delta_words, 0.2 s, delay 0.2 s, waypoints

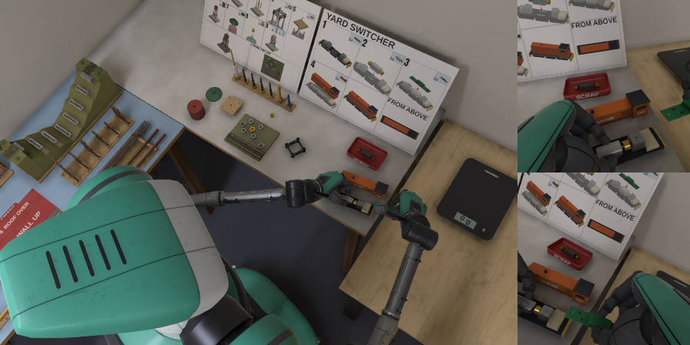R 231 1268 452, -30 94 15, 46 0 89, 3, tips 15 35 124, 16 59 125, 6 46 62, -10 43 56, -22 41 51. L 114 1315 510, 44 87 -22, -43 -1 -90, 4, tips 16 -33 124, 16 -59 125, 6 -45 63, -10 -43 56, -22 -41 51. Base. Camera 1349, -10 90 41, 99 11 0

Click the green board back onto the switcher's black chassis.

R left 2 away 2 ccw 1 close 3t502517494i503486495m500499501r500500500l501500500 L left 2 up 20 away 2 open 6t500505500i500495501m500500500r500500500l501501501 B500500500
